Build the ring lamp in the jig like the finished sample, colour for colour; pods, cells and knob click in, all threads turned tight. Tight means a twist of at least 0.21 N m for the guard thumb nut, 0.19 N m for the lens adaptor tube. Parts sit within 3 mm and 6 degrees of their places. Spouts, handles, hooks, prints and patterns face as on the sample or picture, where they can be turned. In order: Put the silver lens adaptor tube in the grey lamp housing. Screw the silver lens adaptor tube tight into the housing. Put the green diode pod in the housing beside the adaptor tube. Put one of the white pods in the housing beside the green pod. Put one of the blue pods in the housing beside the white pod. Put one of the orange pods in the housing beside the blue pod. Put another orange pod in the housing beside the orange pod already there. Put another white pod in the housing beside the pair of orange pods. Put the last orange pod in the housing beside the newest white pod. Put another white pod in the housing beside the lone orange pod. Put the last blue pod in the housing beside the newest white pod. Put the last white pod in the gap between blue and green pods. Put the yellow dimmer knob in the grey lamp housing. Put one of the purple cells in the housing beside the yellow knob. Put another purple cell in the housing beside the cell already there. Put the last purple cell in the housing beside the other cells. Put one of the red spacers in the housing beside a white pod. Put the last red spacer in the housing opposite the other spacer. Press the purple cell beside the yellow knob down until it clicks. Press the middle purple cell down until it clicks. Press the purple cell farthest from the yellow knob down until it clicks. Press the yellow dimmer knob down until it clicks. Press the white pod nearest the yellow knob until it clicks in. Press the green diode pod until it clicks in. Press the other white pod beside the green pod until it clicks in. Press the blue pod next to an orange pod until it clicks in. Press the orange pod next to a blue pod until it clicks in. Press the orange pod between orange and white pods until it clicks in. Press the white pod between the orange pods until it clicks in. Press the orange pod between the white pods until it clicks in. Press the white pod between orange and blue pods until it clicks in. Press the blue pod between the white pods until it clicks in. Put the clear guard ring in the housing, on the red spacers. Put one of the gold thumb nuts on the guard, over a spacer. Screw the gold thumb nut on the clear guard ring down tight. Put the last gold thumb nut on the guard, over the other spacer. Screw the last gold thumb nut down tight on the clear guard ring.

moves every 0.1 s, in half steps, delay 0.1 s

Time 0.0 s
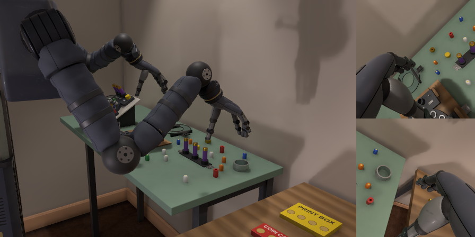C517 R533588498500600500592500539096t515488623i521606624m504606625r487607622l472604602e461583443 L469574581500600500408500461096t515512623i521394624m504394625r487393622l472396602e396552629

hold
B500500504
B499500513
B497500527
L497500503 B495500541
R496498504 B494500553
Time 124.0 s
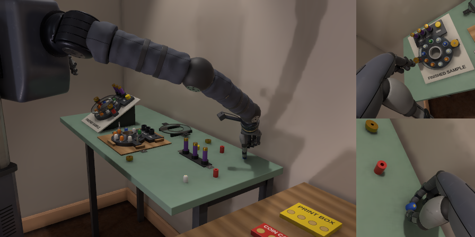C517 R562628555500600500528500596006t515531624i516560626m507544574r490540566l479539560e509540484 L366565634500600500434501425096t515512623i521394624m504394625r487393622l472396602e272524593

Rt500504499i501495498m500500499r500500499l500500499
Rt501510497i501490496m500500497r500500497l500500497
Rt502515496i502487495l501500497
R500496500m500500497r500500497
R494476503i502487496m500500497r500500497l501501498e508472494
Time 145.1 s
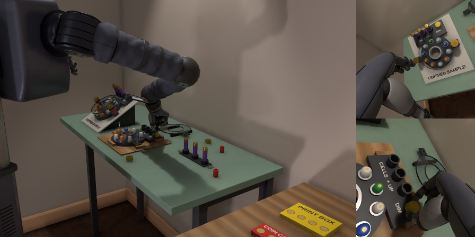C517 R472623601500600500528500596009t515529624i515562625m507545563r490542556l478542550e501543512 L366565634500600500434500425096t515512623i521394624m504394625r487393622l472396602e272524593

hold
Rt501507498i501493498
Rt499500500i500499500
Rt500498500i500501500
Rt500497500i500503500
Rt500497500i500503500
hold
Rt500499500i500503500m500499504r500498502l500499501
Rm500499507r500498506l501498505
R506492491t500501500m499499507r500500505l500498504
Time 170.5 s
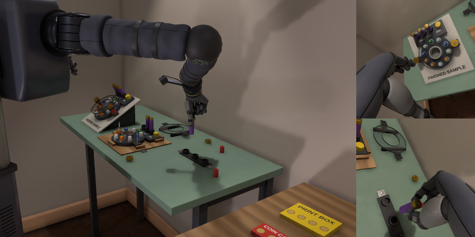C517 R506594560500600500528500596004t515533624i516560625m507544564r490541557l479541551e511517462 L366565634500600500434500425096t515512623i521394624m504394625r487393622l472396602e272523593

R440464573e510498578
R441466574m500501499r500502499l500501500e508498581
R440468575e503498585
R440470575e499492589
R438472577
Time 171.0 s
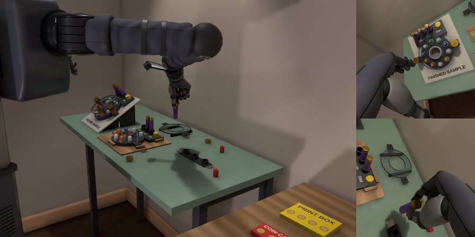C517 R491585581500600500528500596005t515533624i515560625m507545562r490543556l478542551e513516484 L366565634500600500434501425096t515512623i521394624m504394625r487393622l472396602e272523593

R438476577
R438478577
R438484577
R437490578e468500595
R436494580e464496591
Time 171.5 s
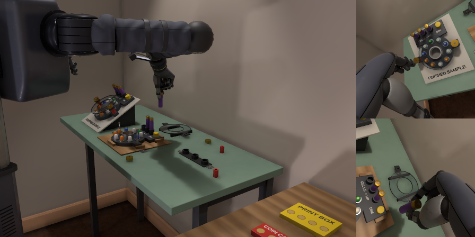C517 R474580602500600499528501596005t515533624i515560625m507545562r490543556l478542551e508516509 L366565634500600500434501425096t515512623i521394624m504394625r487393622l472396602e272524593

R437504578501500499500
R440516575
R444536568
R454558558
R469578540e459542544
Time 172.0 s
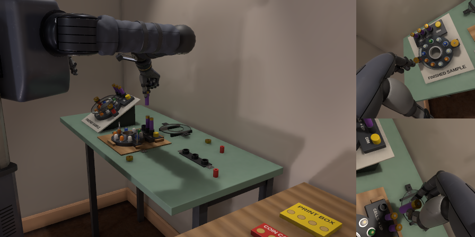C517 R459588621500600499528501596005t515533624i515560625m507545562r490543556l478542551e495521531 L366565634500600500434501425096t515512623i521394624m504394625r487393622l472396602e272524593

R485592518e472548523
R496588504e480546511
R501572499
R501542499
R500518497
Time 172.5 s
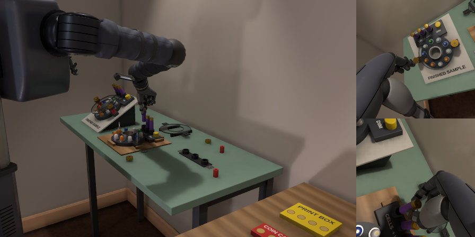C517 R457607624500600500528500596005t515533624i515560625m507545562r490543556l478542551e490532535 L366565634500600500434500425096t515512623i521394624m504394625r487393622l472396602e272524593

hold
hold
R500504500
R501510499
R501510499
R500506500
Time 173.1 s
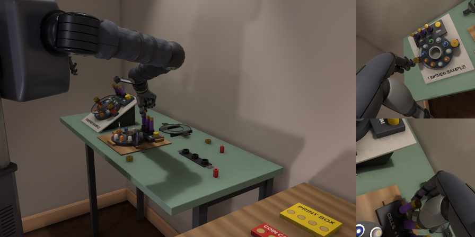C517 R457609624500600500528500596005t515533624i515560625m507545562r490543556l478542551e490533535 L366565634500600500434500425096t515512623i521394624m504394625r487393622l472396602e272524593

R500506500
R500508500
R500512500
R500516500
hold
